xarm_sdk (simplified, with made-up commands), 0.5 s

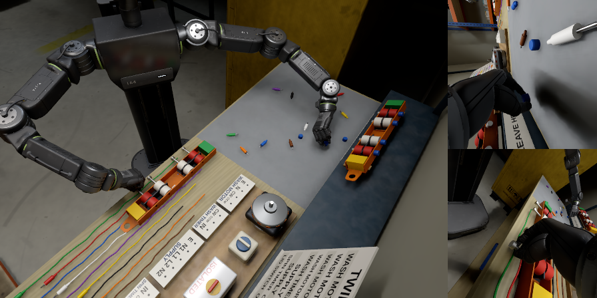R 483 -143 891, 8 4 -100, -45 89 0, 3, tips 13 30 104, 20 46 106, 5 47 106, -9 36 47, -18 35 43. L 535 578 890, 70 19 -69, -27 96 -1, 5, tips 13 -27 104, 13 -53 105, 5 -37 56, -8 -34 51, -18 -34 46. Base. Camera 1046 -39 1748, -57 22 -79, 35 94 1
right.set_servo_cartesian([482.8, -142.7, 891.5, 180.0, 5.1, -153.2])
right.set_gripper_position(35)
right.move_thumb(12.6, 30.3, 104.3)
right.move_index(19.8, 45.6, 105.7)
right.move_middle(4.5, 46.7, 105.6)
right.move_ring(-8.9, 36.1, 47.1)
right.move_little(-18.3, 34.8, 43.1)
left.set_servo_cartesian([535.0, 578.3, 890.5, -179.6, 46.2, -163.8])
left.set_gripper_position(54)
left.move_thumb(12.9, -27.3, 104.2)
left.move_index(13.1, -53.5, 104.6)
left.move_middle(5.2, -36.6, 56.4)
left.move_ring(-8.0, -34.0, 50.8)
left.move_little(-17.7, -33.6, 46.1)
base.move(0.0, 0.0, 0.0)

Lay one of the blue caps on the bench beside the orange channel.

right.set_servo_cartesian([502.5, -131.5, 891.3, 180.0, 5.3, -153.2])
right.set_gripper_position(91)
right.move_thumb(12.3, 27.1, 104.6)
right.move_index(20.2, 48.8, 105.5)
right.move_middle(4.7, 50.2, 105.9)
right.move_ring(-9.1, 36.3, 46.8)
right.move_little(-18.0, 34.7, 43.1)
left.set_servo_cartesian([514.4, 482.0, 916.4, -177.0, 23.1, -159.0])
left.set_gripper_position(0)
left.move_thumb(12.9, -34.8, 102.2)
left.move_index(13.8, -45.9, 102.7)
left.move_middle(5.2, -37.5, 54.7)
left.move_ring(-8.0, -35.3, 48.6)
left.move_little(-17.7, -34.7, 43.9)
